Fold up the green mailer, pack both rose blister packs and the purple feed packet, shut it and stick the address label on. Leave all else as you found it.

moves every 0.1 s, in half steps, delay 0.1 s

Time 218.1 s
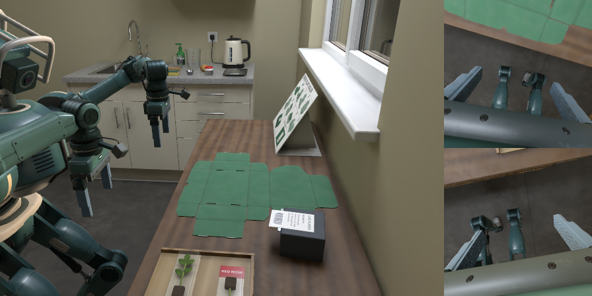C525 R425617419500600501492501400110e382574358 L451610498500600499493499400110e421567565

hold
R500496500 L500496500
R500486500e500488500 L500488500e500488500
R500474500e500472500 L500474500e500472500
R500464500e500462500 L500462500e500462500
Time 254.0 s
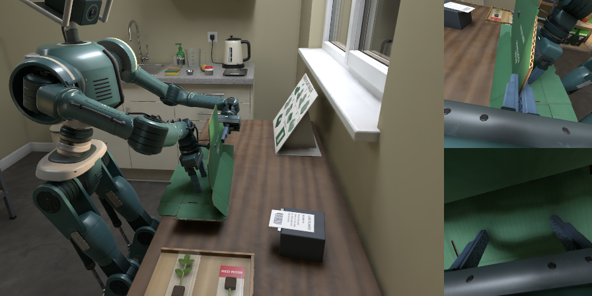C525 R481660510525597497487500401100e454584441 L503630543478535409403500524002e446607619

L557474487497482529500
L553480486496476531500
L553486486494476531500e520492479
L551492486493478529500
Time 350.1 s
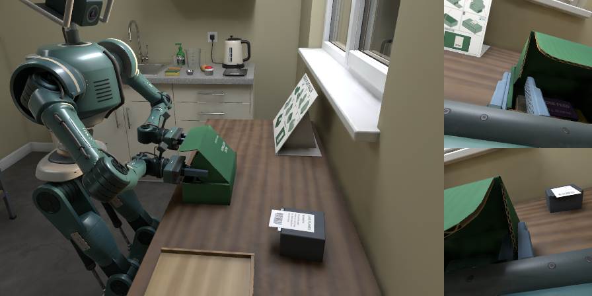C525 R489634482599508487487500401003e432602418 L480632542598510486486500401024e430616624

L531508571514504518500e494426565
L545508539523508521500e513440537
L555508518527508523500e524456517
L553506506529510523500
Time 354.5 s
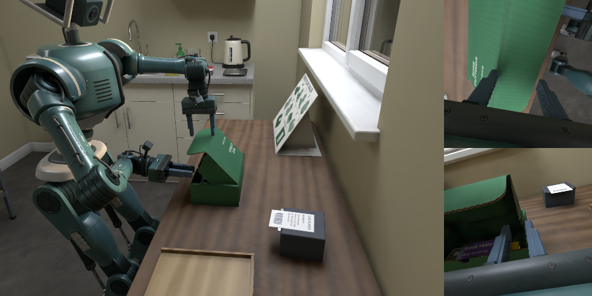C525 R473633482599510487487499401024e421610414 L484615515506600499401506513063e474571589

R478504418498498514500e434452421
R511504428492496521500e463434432
R534506451485494526500e488440455
R547506472479492529500e507450473
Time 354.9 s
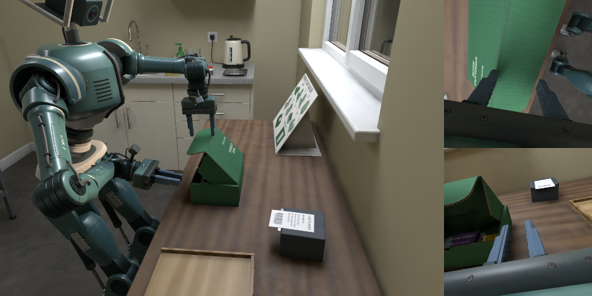C525 R470634467597522488489494401024e411598401 L484615515506600500401506512063e474571589

R550506480477490529500e514454482
R548504484479490529500e517456488
R543506487481488528500
R537504491483484528500
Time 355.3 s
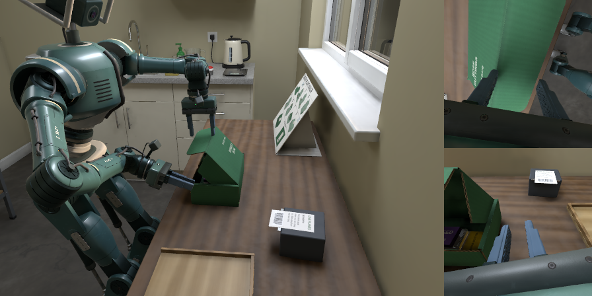C525 R479635463592539490498479402024e414591398 L484615515506600499401506512063e474571589

R528504497485482528530
R520504500487480526500
R515504504489478526500
R511504507491476527500
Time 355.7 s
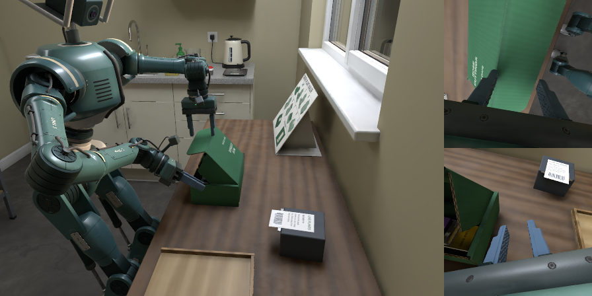C525 R486636462583556496516469406035e416583396 L484615515506600499401506513063e474571589

R505504509495474527500
R501504510497474525500
R497504510497474525500
R495502513497472523500
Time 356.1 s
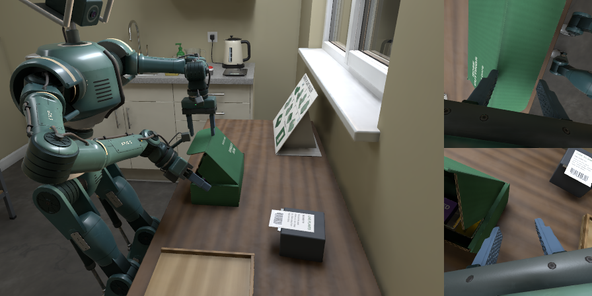C525 R487636464570571508540470413054e416576395 L484615515506600499401506513063e474571589

R496502515497472523500e512466501
R496504517498470520500e515470504
R496504519498468520500e515474504
R494504519498468518500e515476504
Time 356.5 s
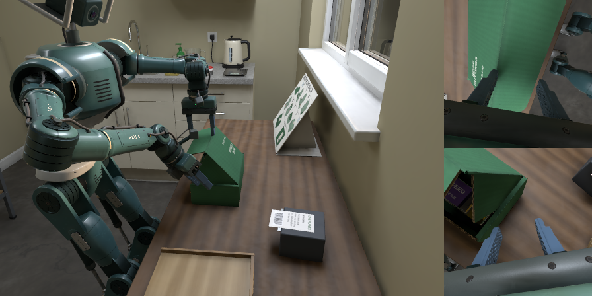C525 R486637468552582521565478427054e419568395 L484615515506600499401506513063e474571589

R494504519500468516500
R494506519502468514500
R494506519502468514500
R494504521501466512500
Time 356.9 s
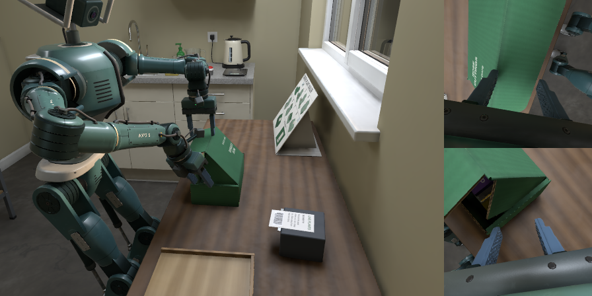C525 R485638472536588532582487445054e423565397 L484615515506600499401506513063e474571589

R495506523503464512500
R494506521503464510500
R494506521503464508500
R492508521503464508500
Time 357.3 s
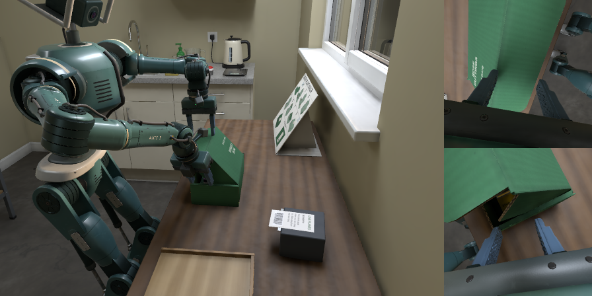C525 R484639476519589541595495468054e427565400 L484615515506600499401506513063e475571589

R492508521505468507500
R497504512504480503500
R499500506502492502500e507498505
hold
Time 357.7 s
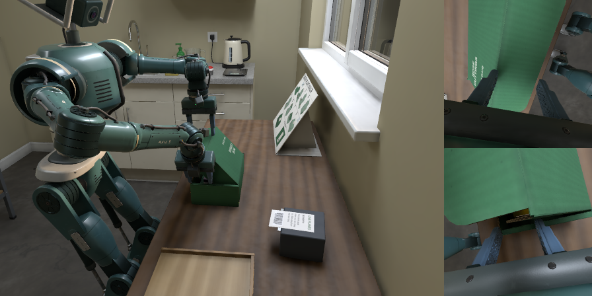C525 R482640480507588547599499487054e430567402 L484615515506600500401506513063e474571589

hold
hold
hold
R527502493
R549504488 L502504500500500498485
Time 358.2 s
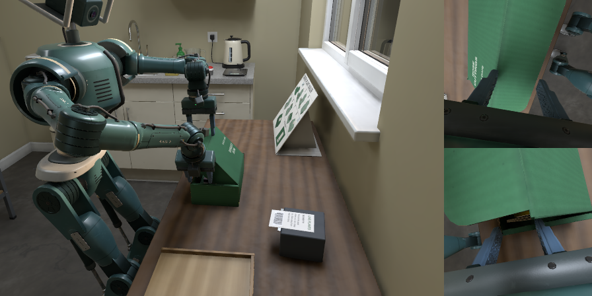C525 R483639480507588546599500487054e431567402 L484615515506600500401506512063e474571589

R537516491 L508506499499502488500
R514528498 L514508498495502476481
R500522502 L514506498494502468500
L510504499496502468500
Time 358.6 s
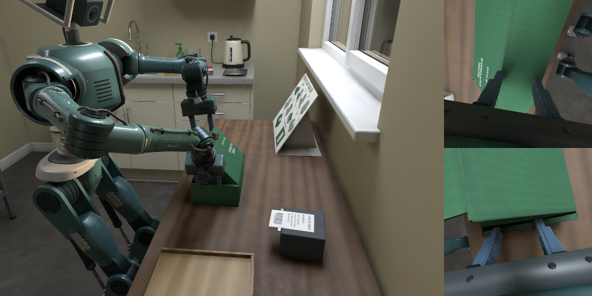C525 R489642478507588547599500487054e433569404 L486616515518598497403518513041e474571591

L508504499496500470500e499492508
L506502499497500472505e500490504
L504498500497500472500
L504494500497500476521
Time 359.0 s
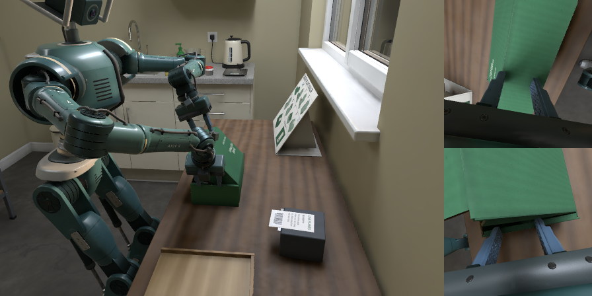C525 R489642478506588547599500487054e433569404 L487616515538593495408538513041e474569592

R498514500 L510492499499500490500
L516496500501500508513
L516502498503500522500
L512506499504500530500
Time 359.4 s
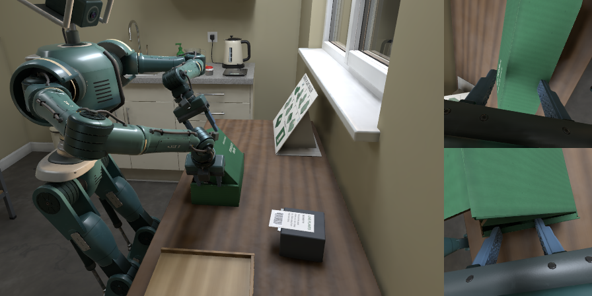C525 R489642478506588547599500487054e433569404 L488615515544589494411545512068e474569592

L508510499504500534500
L504512500506500534500
L502508500505500522500
L502504500501500506497
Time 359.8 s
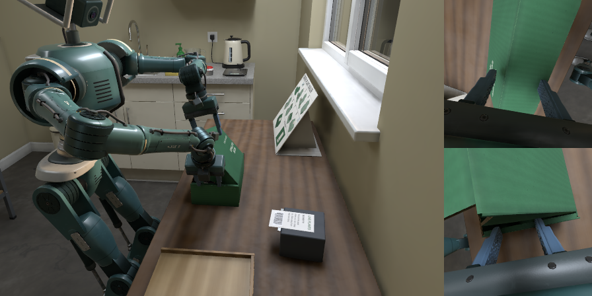C525 R489642478506588547599500487054e433569404 L490616515520598498403520514068e474570590

hold
hold
hold
hold
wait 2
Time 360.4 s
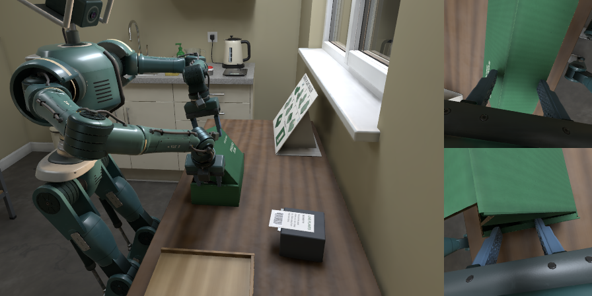C525 R489642478506588547599500487054e433569404 L490616515519598497403519514065e474570590

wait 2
R498514500498502500500
R498514502e504496503 L504504500500500502504
L512514497501500512500
L515526494502500520493
L509532495501500508500
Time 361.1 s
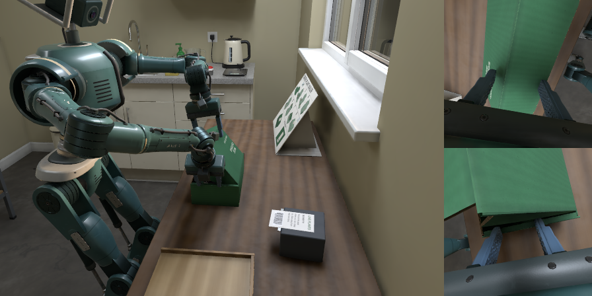C525 R489642478506588547599500486054e433568404 L491618514513599498402514514069e475571589

L504534498499500490486
L500532500496500480500
L500530502495500478496
L504528502497500478500
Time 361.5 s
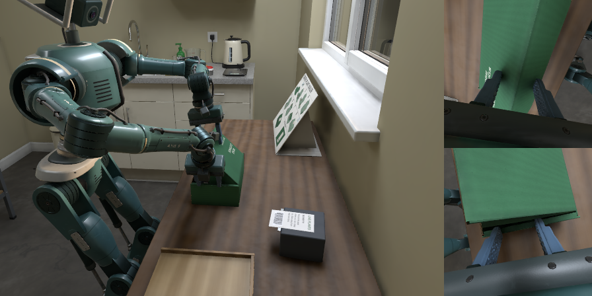C525 R489642478507588547599500486053e433568404 L492624514520598497403520513049e474574590

L504530502498500480497
L500528500498500482500
L496530500498500486500
L494530501499500488500
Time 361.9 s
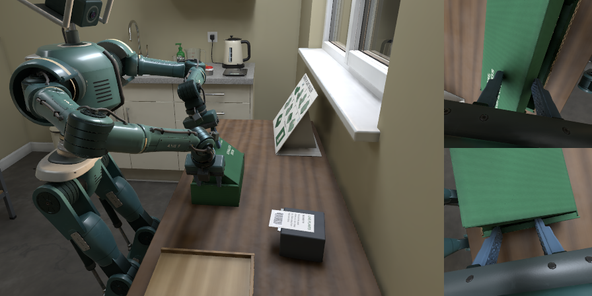C525 R489642478507588547599500486053e433568404 L491628514533594495406533513047e473576591

L494530503499500492506
L494532503500500500500
L496528502501500506500
L496520500
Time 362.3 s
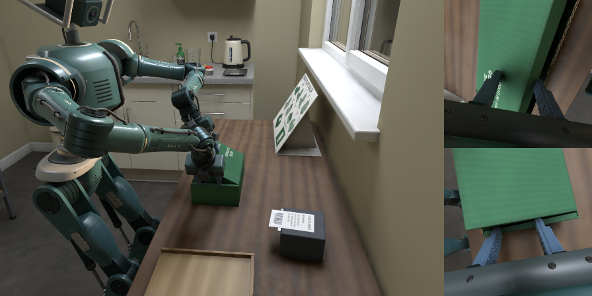C525 R489642478507588547599500485053e433568404 L490634514538592494408538513054e473579592

hold
L502506500
hold
L502506500500500502506
L500508502501500510500e502492496
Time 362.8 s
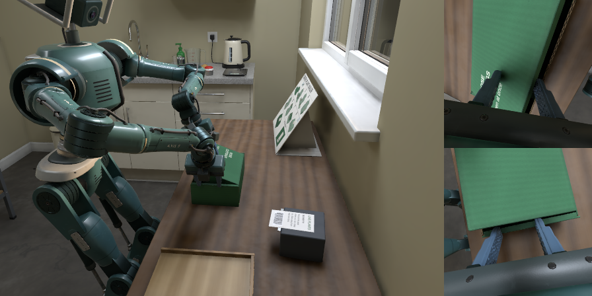C525 R489642478507588547599500485053e433568404 L489636514536593495408537513054e473580592

L494510503502500518520e502492498
R498514502 L488512503504500520500e500502498
L482516504504500520532
L482518502502500516500
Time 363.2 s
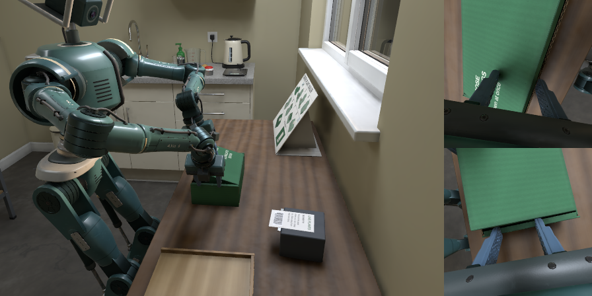C525 R489642478507588547599501485054e433568404 L487637514526597497404526513064e473579591

L484520502501500512500
L488522501
L494524501500500504500
L496526500
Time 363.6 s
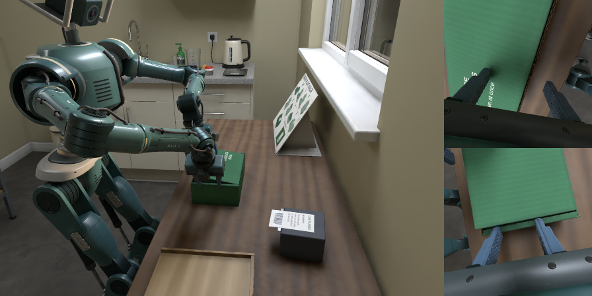C525 R489642478507588547599500485054e433568404 L484641515520598497403520513087e472582591

L498526500
L498518500
hold
hold
